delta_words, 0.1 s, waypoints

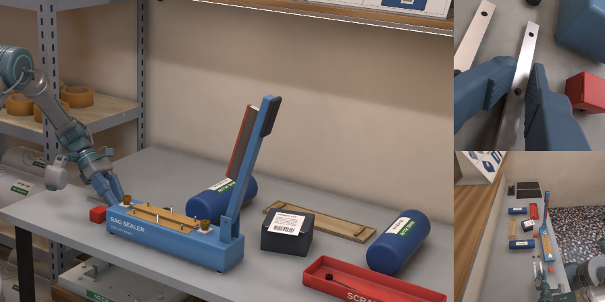R -278 835 1813, 58 63 -51, -53 -18 -83, 15. Base. Camera 854, 1 34 94, 100 -4 0

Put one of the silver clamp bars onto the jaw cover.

R up 20 tipnear 1 tipleft 1 close 15 B500501500
